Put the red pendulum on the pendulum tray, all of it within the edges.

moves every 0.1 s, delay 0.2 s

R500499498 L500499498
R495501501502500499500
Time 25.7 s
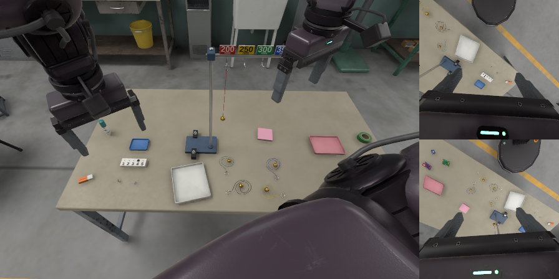C552 R544572343500600500417500445110e590497282 L446584316500600500417500445110e408509253

R489504506506500498490
R485510512510500500500 L499500498
R484517517513501504473
R486520519514502508500
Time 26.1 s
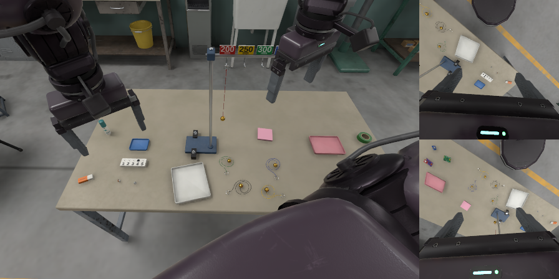C552 R541573345502600506417505445110e590497283 L446583316500600500417500445110e408509253

R490520518514503510470
R492517517513503511500
R492513515512504512487
R490510515512505512500
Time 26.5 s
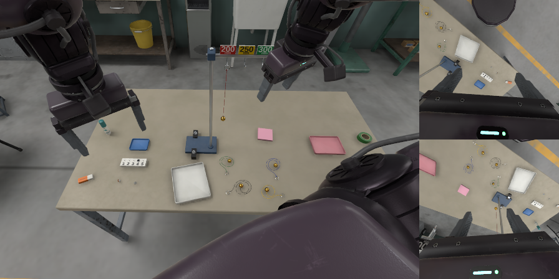C552 R536582354490596526414505449070e598506286 L446584316500600500417500445110e408509253

R489508515512505512490
R488505514511506511500
R488503514511507511491
R488501514511508511500
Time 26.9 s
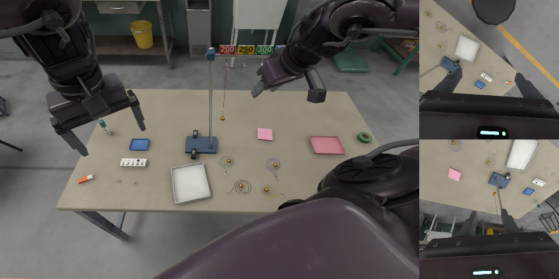C552 R531587361476587543410497456048e605517285 L446584316500600500417500445110e407509253

R487499514511508511497
R486497514511508510500
R485495514511509510500
R484494514510510510500
